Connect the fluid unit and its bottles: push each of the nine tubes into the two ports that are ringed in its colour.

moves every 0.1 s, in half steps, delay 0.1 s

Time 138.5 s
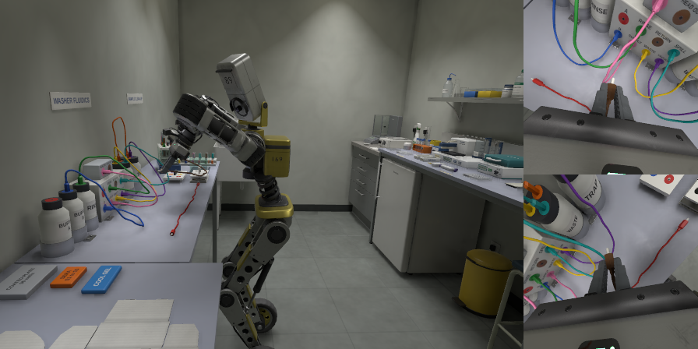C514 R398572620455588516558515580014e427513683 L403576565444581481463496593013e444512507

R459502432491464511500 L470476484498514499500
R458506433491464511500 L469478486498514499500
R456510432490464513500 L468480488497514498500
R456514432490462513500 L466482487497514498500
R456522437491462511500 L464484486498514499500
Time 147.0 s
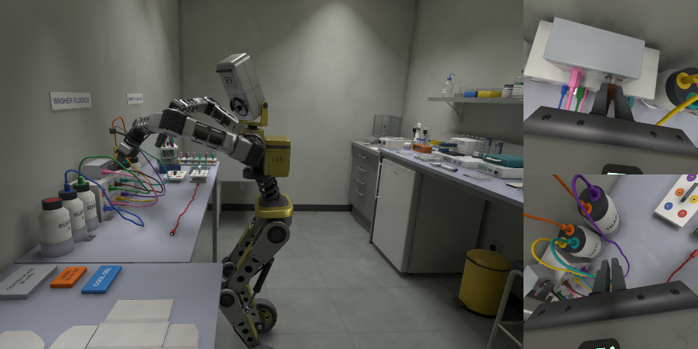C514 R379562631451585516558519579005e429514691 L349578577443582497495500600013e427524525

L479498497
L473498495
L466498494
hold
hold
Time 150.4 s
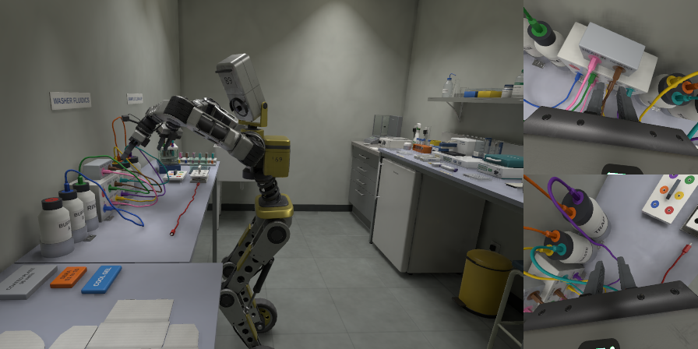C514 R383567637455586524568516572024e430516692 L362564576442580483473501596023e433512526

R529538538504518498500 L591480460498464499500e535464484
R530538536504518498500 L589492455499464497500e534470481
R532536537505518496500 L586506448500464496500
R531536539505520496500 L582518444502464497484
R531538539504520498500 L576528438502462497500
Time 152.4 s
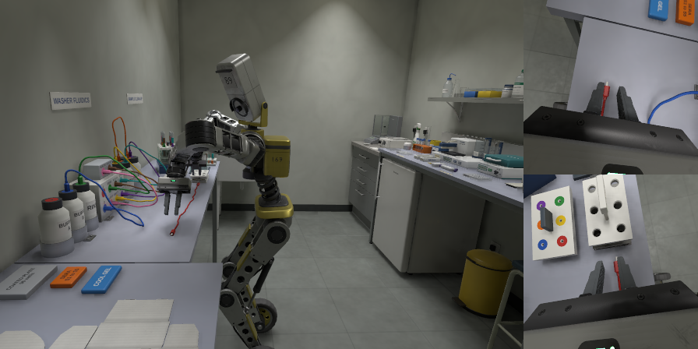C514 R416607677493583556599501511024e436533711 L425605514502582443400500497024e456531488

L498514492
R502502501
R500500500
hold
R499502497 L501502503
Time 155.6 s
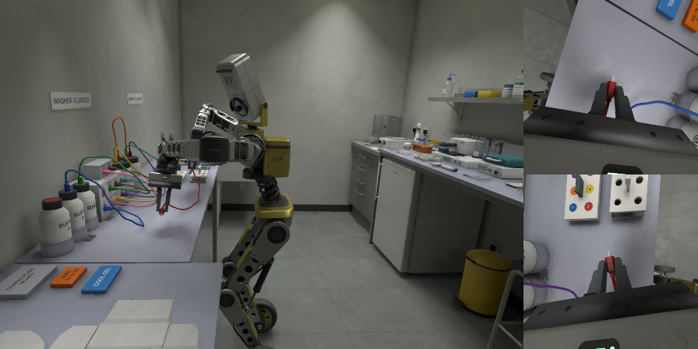C514 R413591651473586544593511535015e429524698 L416598512495593465403487478015e467538480

R486468397490470508500 L453464477523486516500
R486470397489470507500e486476434 L451466476521486515500
R487470395488470509500 L449466477521486515500
R489470396489470510500 L447468476523486516500
R486470397490470508500 L448472474523488516500
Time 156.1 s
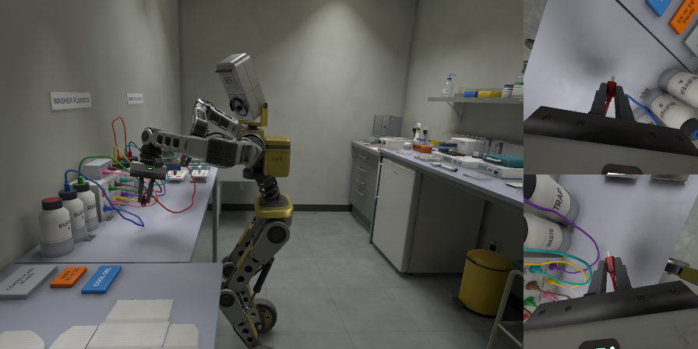C514 R410582622456586525578523558015e424517679 L403588506485598484410480462015e473539479

R486472397490470508500 L446474473523488516500
R485472396488470509500 L446474473523486516500
R483474395488470509500 L446472473523486516500
R480474396489470510500 L446474473523486516500
R477476396489470510500 L446478473523486516500e488492505
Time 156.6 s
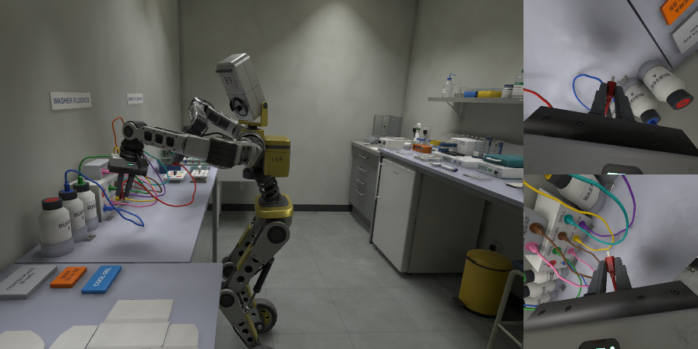C514 R406575594445584503557534574015e422516663 L388581498471596503419478446015e473540479

R475476397489470510500 L445478472523486516500e485492505
R469478398489470510500 L445476472523486516500e483494506
R461482401488470509500 L445480472523486516500
R452486404489470507500 L445482472521486515500
R441492412490470508500 L445480472521486515500
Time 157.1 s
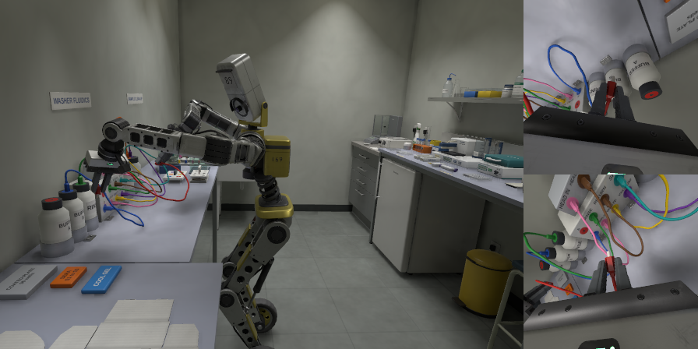C514 R397569566441578479531546583015e422518650 L373575490457588519430480431015e469538480

R429502419489470510500 L445480472523486516500
R418516433488470509500 L445482472523486516500
R411532450488470509500 L445482472523486516500
R414554468490472508500 L442482473523486516500
R423572480493478508500 L444484474523486516500
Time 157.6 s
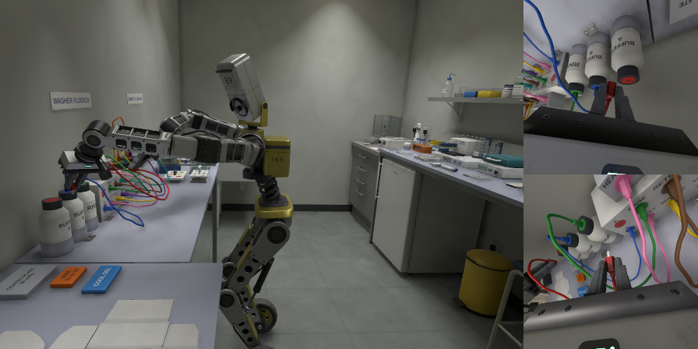C514 R379571548443571458507554584015e419529643 L359570483443577529441487420015e460539483

R441582491494488506500 L446484473521486515500
R457584498 L452486474521486515500
R476566502 L465488484520486514500
R488544500 L478492490516488512500
R497520501 L491494495510494506500
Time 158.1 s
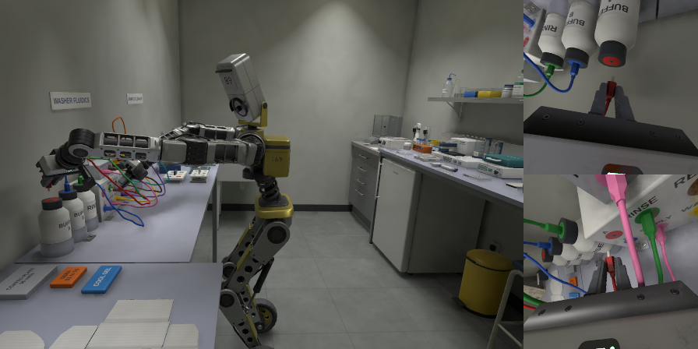C514 R365592545445567449495558581015e416544641 L345566477428560535454498411015e449542489

R499508502 L498498499505498503500
hold
hold
hold
R491504507 L503508506
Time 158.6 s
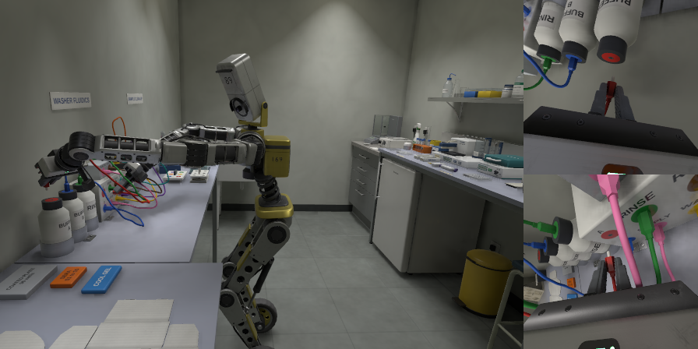C514 R364594545445567450496558582015e416546641 L345566477426557536456500410015e449543489

R485508510500498500500 L506518513
R479506508 L507526511
R476504505 L505526508
R478502501 L501522503
R484502500 L499516502499500497500
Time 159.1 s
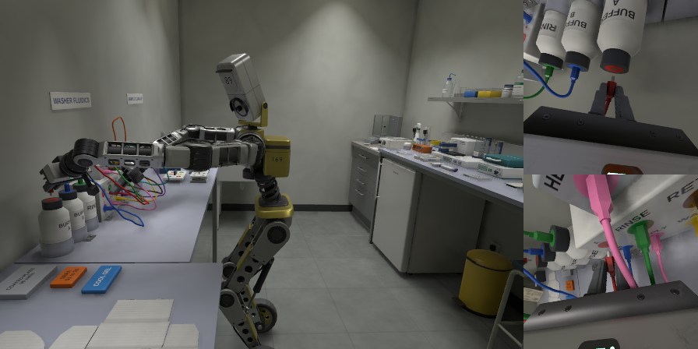C514 R360595547446567449495558582015e416547641 L346571479426557536456500410015e453545486

R488500500 L500508500
R491500499 L500506500500500500500
R487500499 L500514500
R481500501 L500522500
R485500503 L500518500
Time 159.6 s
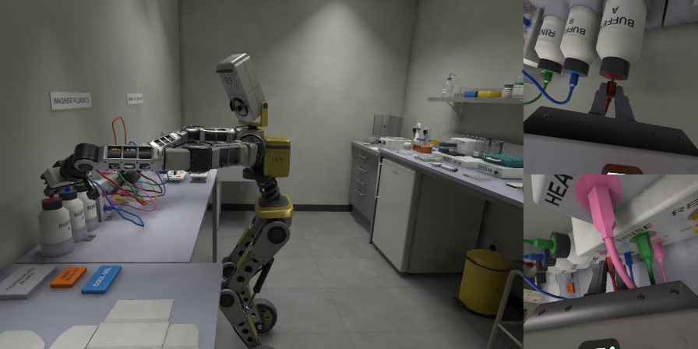C514 R356595546446567449495558582015e416548639 L346574479426557536456500410016e453546486

hold
hold
hold
R478500501 L498526499
R466502503 L498542499
R459502503 L497554498
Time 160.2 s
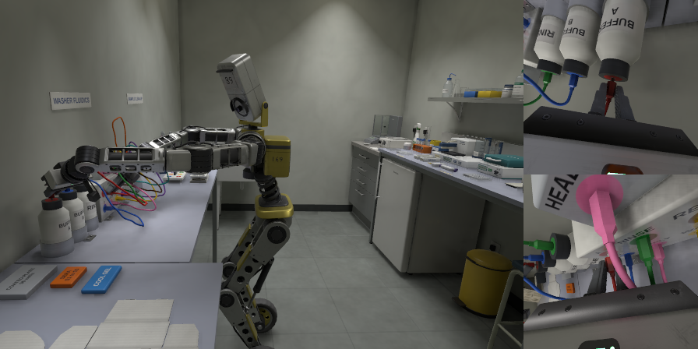C514 R356595546447568449495558582015e417549638 L346575479425556536456499410015e453547486

R450504506 L495566497
R456504504501502503500 L495566497
R459502506 L497556498
R475500504 L499534497e498490503
R492500502 L503510499e497476501
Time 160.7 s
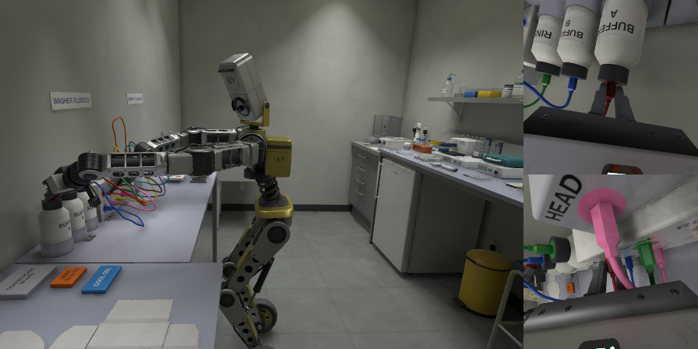C514 R354595546449569449495557582015e417551636 L346577479423552536457499410016e453549486

R499500502 L503500499e499482502
R502500501 L503494499e499492502
L501492498
R502500501
hold
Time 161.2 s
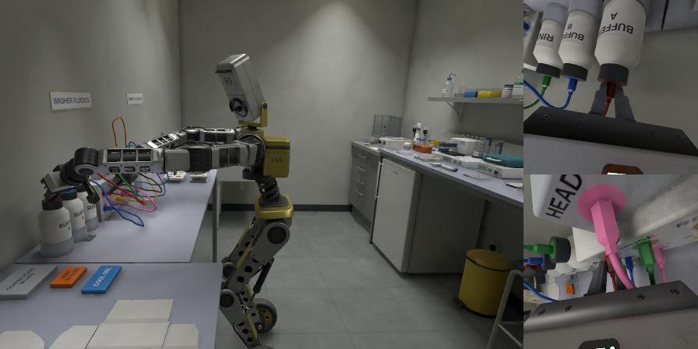C514 R354595546447568449495557582015e417549638 L346577479427558536456500410015e453546486

hold
L502498501500500500500
hold
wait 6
R503500499500500500510 L502498501500500500510
R503500499500500500509 L500498500500500500509
